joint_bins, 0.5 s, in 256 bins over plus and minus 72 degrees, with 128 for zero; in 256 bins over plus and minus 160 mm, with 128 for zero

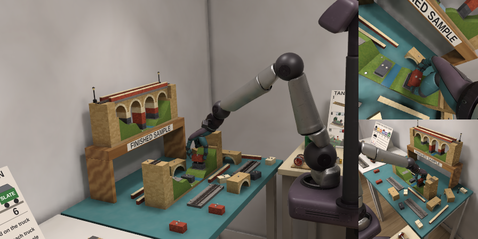R joints -25 18 -34 106 29 23 -24, 566 -15 89, 0 0 -100, 100 -5 0, 45, tips 15 16 124, 24 76 125, 7 76 125, -10 42 56, -22 42 51. Torso joints 531. Camera -161 1477 643, 46 -86 -23, -88 -46 -6

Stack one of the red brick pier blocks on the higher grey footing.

131 129 131 129 132 126 126 81 128 128 128 128 128 128 128 128 128 128 128 128 128 128 128 128
